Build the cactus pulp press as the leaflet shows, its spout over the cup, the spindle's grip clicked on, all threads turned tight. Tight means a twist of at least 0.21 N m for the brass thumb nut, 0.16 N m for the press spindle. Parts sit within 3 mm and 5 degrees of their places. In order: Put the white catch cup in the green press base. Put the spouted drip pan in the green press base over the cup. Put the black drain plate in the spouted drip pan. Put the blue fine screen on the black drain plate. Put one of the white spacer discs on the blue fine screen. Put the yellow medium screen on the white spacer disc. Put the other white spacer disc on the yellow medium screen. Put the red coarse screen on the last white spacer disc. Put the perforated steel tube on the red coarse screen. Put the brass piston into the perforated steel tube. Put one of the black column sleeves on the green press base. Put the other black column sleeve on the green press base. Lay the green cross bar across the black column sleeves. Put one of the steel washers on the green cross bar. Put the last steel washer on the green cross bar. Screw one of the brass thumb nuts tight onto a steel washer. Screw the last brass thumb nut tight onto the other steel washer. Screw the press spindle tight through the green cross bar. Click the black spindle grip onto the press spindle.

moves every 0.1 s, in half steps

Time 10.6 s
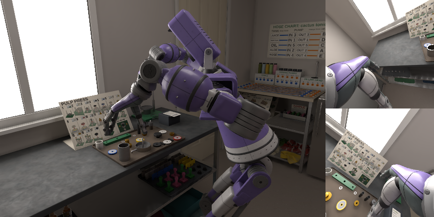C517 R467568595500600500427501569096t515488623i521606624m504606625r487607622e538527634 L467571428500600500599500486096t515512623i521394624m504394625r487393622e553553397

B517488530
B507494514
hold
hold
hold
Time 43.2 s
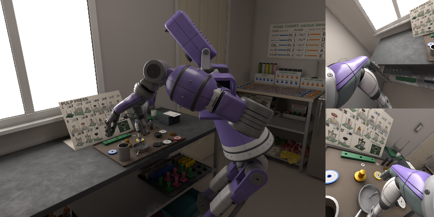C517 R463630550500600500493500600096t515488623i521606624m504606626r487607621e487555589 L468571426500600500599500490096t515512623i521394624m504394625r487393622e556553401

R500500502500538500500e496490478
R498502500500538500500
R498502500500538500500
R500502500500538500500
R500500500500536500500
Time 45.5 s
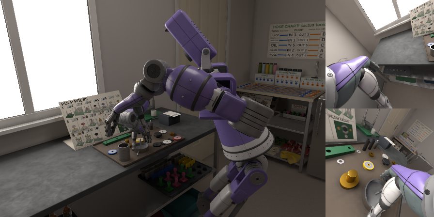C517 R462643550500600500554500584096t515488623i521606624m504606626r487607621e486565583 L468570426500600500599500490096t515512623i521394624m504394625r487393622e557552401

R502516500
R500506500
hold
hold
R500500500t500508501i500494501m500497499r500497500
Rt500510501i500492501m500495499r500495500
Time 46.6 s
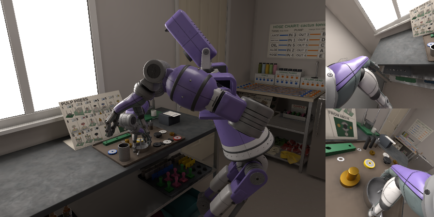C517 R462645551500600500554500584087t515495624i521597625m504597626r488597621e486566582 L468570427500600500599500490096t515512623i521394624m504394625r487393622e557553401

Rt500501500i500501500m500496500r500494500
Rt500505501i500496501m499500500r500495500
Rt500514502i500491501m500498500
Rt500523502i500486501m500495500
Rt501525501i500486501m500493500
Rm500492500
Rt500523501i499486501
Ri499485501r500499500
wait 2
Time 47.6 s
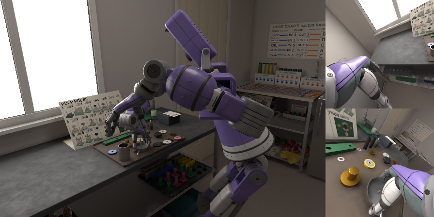C517 R462645550500600500554500584083t515498625i521595625m504596625r487592621e486566582 L468571426500600500599500490096t515512623i521394624m504394625r487393622e557553401

R500488500
R500476500
R500468500r500496500
R500464500
R500458500
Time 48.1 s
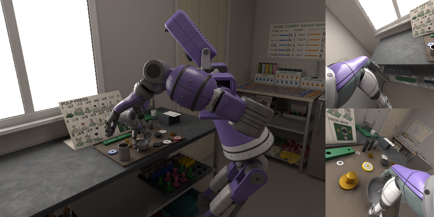C517 R462639550500600500554500584083t515498625i521595625m504596626r487591621e486563584 L468571427500600500599500490096t515512623i521394624m504394625r487393622e557553401

R500452500r500499500
R500452500
R500452500
R500464500e500474502
R500478500e500476498
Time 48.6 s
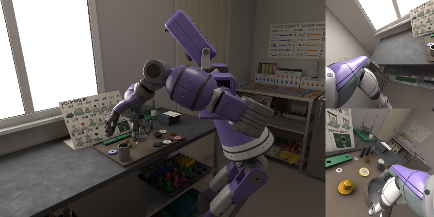C517 R462628551500600500554500584083t515498625i521596625m504596626r487591621e486556585 L468570427500600500599500490096t515512623i521394624m504394625r487393622e557552401

Re500486498
hold
R500496500
R500496500
hold
Rt499522501m501492500r501498500
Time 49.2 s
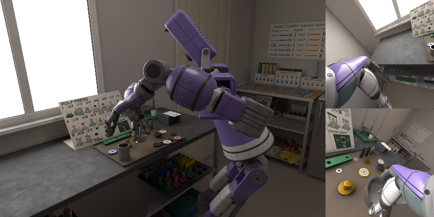C517 R462627551500600500554500584083t515498625i521596625m504596626r487591621e486554585 L468571427500600500599500490096t515512623i521394624m504394625r487393622e557553401

hold
hold
R503496514500498500500
R505494530500494500500
R508492555500490500500
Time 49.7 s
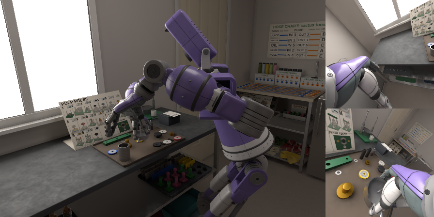C517 R463627555500600500552500586083t515498625i521595625m505596626r488591621e487554588 L468571426500600500599500490096t515512623i521394624m504394625r487393622e557553401

R512490577500488500500e519474568
R516486597500484500500e528454578
R517486605500482500500e536450581
R517484611500482500500e545462588
R519486611500482498500e551474587
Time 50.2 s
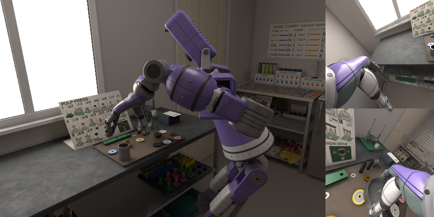C517 R467624581500600499538501593083t515498625i521595625m505596626r488591621e495545608 L468571427500600500599500490096t515512623i521394624m504394625r487393622e557553401

R517484611500482500500e557478583
R518486613500482500500
R519488611502482500500
R519484611502482500500
R517484611502482500500
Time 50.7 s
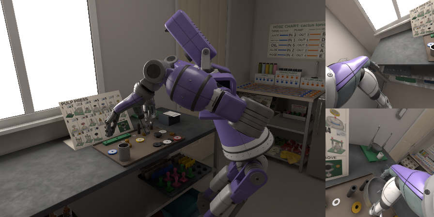C517 R472621611500600499521501598083t514498625i521595625m505596626r488591621e513541630 L468571427500600500599500490096t515512623i521394624m504394625r487393622e557553401

R517486611500482500500
R517486611500482500500
R517486609502482500500e592528555
R517486611502482500500e594540549
R516486613502480500500t501522501i498485501e595540542
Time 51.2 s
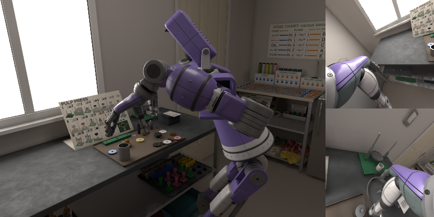C517 R476619638501600499506501600083t514498625i521595625m505596626r488591621e537546646 L468571427500600500599500490096t515512623i521394624m504394625r487393622e557553401

R508484612500480502500
R499486611500482502500
R487484612502482502500
R477484611502482500500
R467484606500482500500
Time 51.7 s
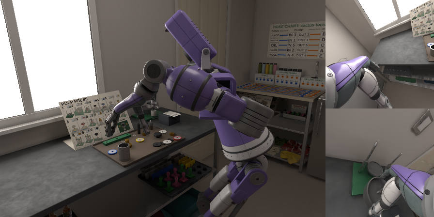C517 R474616670501600499487501599083t515498625i521595625m504596626r488591621e552551650 L468570427500600500599500490096t515512623i521394624m504394625r487393622e557553401

R461484605500482502500
R458486603502482502500
R456488603502482502500
R459502593502484502500
R464520578502486502500
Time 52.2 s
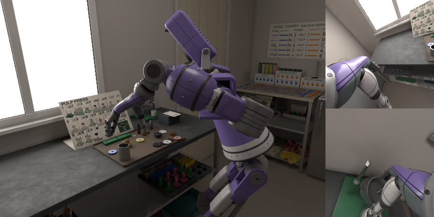C517 R465615697501600499472501596083t515498625i521595625m504596626r488591621e543551648 L468570427500600500599500490096t515512623i521394624m504394625r487393622e557553401

R473538553
R483544526500496504500
R489536507500498504500
R494522501
R496508498
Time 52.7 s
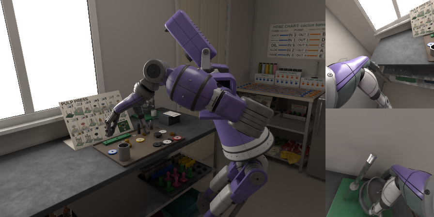C517 R462624702500600499468501595083t515498625i521595625m504596626r488591621e535556645 L468570427500600500599500490096t515512623i521394624m504394625r487393622e557553401

hold
hold
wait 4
R500496498t499522501i499485501r500498501
hold
hold
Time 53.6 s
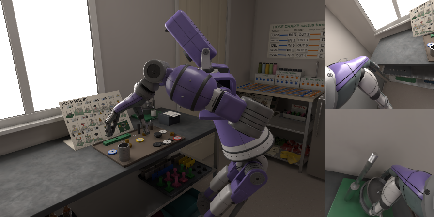C517 R461625702500600500468500595083t515498625i521595625m504596626r487591622e535556645 L468571427500600500599500490096t515512623i521394624m504394625r487393622e557553401

hold
R500506498
R500514498
R498516498
R500510500
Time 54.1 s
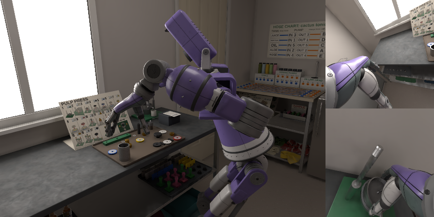C517 R461628702500600500469500595083t515498625i521595625m504596626r487591622e534557645 L468571427500600500599500490096t515512623i521394624m504394625r487393622e557553401

R500502498
hold
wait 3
R500502500t500516501i499489501m500494500
Rt500505501i500496501m500498500r500499500
Rt500499500i500501500m500501500r500501500
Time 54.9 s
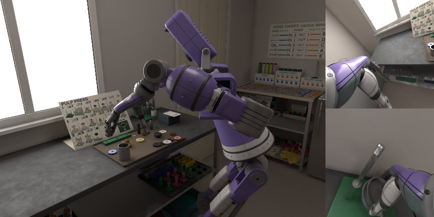C517 R461628702500600500469500595086t514496625i521597625m504597625r487591622e534558645 L468571427500600500599500490096t515512623i521394624m504394625r487393622e557553401

Rt500499500i500501500m500501500r500502500
Rt500499500i500502500m500502500r500503500
Rt500499500i500502500m500503500r500503500
Rt500496500i500505500m500505500r500506500
Rt500496499r500510500
Ri500503500m500503500
hold
R500496500
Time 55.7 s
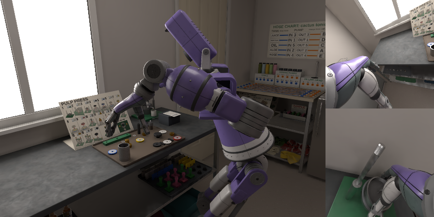C517 R461628702500600500468500595096t515491624i521603625m504603626r487603622e533558645 L468571427500600500599500490096t515512623i521394624m504394625r487393622e557553401

R500478500
R500454500t501499500
R500428500
R502410500
R500398500
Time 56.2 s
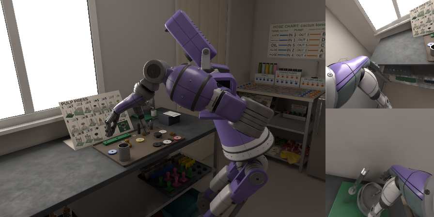C517 R461614702500600500469500595096t515490624i521602626m504603626r487603622e537552646 L468571427500600500599500490096t515512623i521394624m504394625r487393622e557553401

R500396500
R500398500
R500408500
R500424500
R500438500
